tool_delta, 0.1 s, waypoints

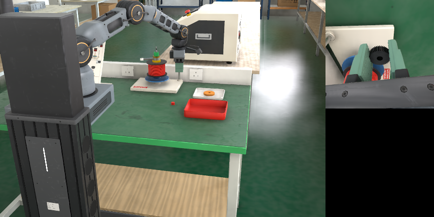R 74 523 1790, 0 100 1, -8 1 -100, 28. Base. Camera 651, -1 38 92, 100 2 0

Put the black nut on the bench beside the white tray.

R531524583500500513494
